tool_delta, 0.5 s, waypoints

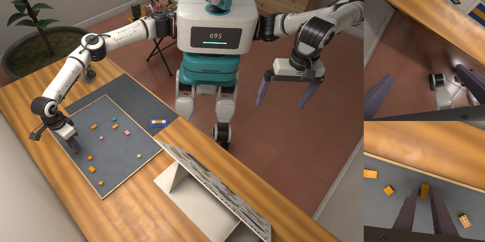R -455 825 487, 1 100 1, -81 1 58, 27. L 328 567 502, 0 100 0, -100 0 7, 128. Base. Camera 1665, 0 80 60, 100 0 0

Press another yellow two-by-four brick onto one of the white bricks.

R504501504499501499500 L500500500 B500500500
